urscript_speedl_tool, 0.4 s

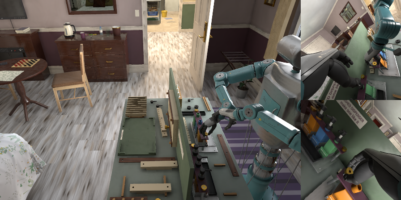R 343 904 1002, -17 99 0, -95 -16 -26, 20, tips 15 27 124, 21 62 126, 4 63 125. L 368 711 864, -13 98 16, 63 21 -75, 49, tips 15 -15 124, 21 -79 125, 4 -79 125. Base. Camera 1050, -1 54 84, 100 2 0

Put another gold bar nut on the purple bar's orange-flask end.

speedl(in_tool([-0.002, 0.007, 0.011, 0.00, 0.01, 0.00]), a=5) # right
rq_move(242) # right
set_thumb([0.000, 0.000, 0.000]) # right
set_index([0.000, 0.000, 0.000]) # right
set_middle([0.000, 0.000, 0.000]) # right
speedl(in_tool([0.000, 0.000, 0.000, 0.00, 0.00, 0.00]), a=5) # left
rq_move(125) # left
set_thumb([0.000, 0.000, 0.000]) # left
set_index([0.000, 0.000, 0.000]) # left
set_middle([0.000, 0.000, 0.000]) # left
set_base([0.000, 0.000, 0.000])
